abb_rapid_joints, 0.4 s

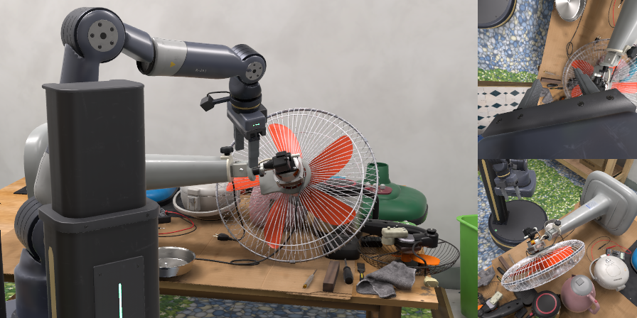R joints 93 20 76 18 72 6, 100 -476 354, 28 -22 -93, 93 -18 32, 68. Torso joints 321. Camera -1120 416 683, 79 -57 -22, -58 -82 1
MoveAbsJ [92.8,19.8,76.4,17.6,72.0,5.8], vmax, fine, tool0;
g_MoveTo 68.1;
Set_torso [320.8];

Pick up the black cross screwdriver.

MoveAbsJ [97.4,29.1,73.0,24.3,64.9,24.4], vmax, fine, tool0;
g_MoveTo 61.2;
